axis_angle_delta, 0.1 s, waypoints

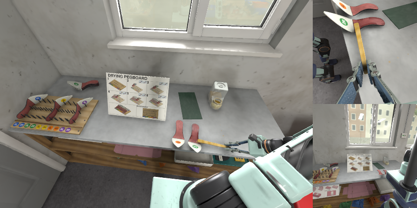R 341 -246 35, 27 54 -80, 96 -14 23, 13. Base. Head 6 49. Camera -2 143 762, 66 7 -75, 10 -99 0

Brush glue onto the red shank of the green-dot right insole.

position: 2.6 0.5 0.9; rotation: -0.24 -0.97 0.09 2.7; gripper: 1.0
base: 0.0 0.1 0.0
head: -0.2 -0.1
